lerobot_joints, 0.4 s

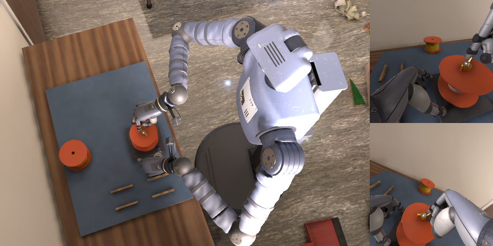R joints 46 34 -70 125 5 -82 82, 499 -46 933, 28 20 -94, 96 -3 28, 0, tips 21 44 80, 16 54 126, 6 43 74, -10 40 66, -22 38 59. L joints 25 36 -57 114 10 -54 90, 489 38 833, 11 -58 -81, -99 -17 -1, 57, tips 21 3 125, 19 -94 127, 6 -44 70, -10 -41 62, -21 -40 56. Torso joints 713. Base. Camera 430 505 2355, -7 -36 -93, -99 16 1
{"right_j1.pos": 46.1, "right_j2.pos": 34.2, "right_j3.pos": -70.2, "right_j4.pos": 125.4, "right_j5.pos": 5.5, "right_j6.pos": -82.5, "right_j7.pos": 82.0, "right_grip.pos": 0, "right_thumb_x.pos": 21.4, "right_thumb_y.pos": 44.0, "right_thumb_z.pos": 80.5, "right_index_x.pos": 16.3, "right_index_y.pos": 54.1, "right_index_z.pos": 126.2, "right_middle_x.pos": 6.1, "right_middle_y.pos": 43.4, "right_middle_z.pos": 74.2, "right_ring_x.pos": -10.1, "right_ring_y.pos": 40.0, "right_ring_z.pos": 66.2, "right_little_x.pos": -22.2, "right_little_y.pos": 38.3, "right_little_z.pos": 59.3, "left_j1.pos": 24.8, "left_j2.pos": 36.0, "left_j3.pos": -57.2, "left_j4.pos": 114.0, "left_j5.pos": 9.8, "left_j6.pos": -54.0, "left_j7.pos": 90.5, "left_grip.pos": 59, "left_thumb_x.pos": 21.3, "left_thumb_y.pos": 3.4, "left_thumb_z.pos": 124.7, "left_index_x.pos": 19.1, "left_index_y.pos": -93.6, "left_index_z.pos": 126.9, "left_middle_x.pos": 6.3, "left_middle_y.pos": -43.6, "left_middle_z.pos": 70.0, "left_ring_x.pos": -10.0, "left_ring_y.pos": -41.0, "left_ring_z.pos": 62.4, "left_little_x.pos": -21.1, "left_little_y.pos": -39.8, "left_little_z.pos": 56.4, "t1.pos": 713.1, "forward.pos": 0.0, "left.pos": 0.0, "turn_left.pos": 0.0}

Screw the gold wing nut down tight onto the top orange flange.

{"right_j1.pos": 45.6, "right_j2.pos": 34.4, "right_j3.pos": -70.4, "right_j4.pos": 126.7, "right_j5.pos": 5.3, "right_j6.pos": -83.5, "right_j7.pos": 82.2, "right_grip.pos": 0, "right_thumb_x.pos": 22.0, "right_thumb_y.pos": 44.9, "right_thumb_z.pos": 81.1, "right_index_x.pos": 17.3, "right_index_y.pos": 45.7, "right_index_z.pos": 123.1, "right_middle_x.pos": 6.3, "right_middle_y.pos": 43.9, "right_middle_z.pos": 75.0, "right_ring_x.pos": -10.1, "right_ring_y.pos": 39.7, "right_ring_z.pos": 66.5, "right_little_x.pos": -22.2, "right_little_y.pos": 38.3, "right_little_z.pos": 59.2, "left_j1.pos": 24.6, "left_j2.pos": 35.8, "left_j3.pos": -57.5, "left_j4.pos": 113.1, "left_j5.pos": 9.8, "left_j6.pos": -54.5, "left_j7.pos": 90.4, "left_grip.pos": 42, "left_thumb_x.pos": 15.1, "left_thumb_y.pos": -3.1, "left_thumb_z.pos": 125.9, "left_index_x.pos": 15.2, "left_index_y.pos": -90.4, "left_index_z.pos": 126.8, "left_middle_x.pos": 6.3, "left_middle_y.pos": -43.7, "left_middle_z.pos": 65.7, "left_ring_x.pos": -9.9, "left_ring_y.pos": -42.1, "left_ring_z.pos": 58.2, "left_little_x.pos": -21.4, "left_little_y.pos": -41.3, "left_little_z.pos": 53.3, "t1.pos": 712.5, "forward.pos": 0.1, "left.pos": 0.0, "turn_left.pos": 0.0}
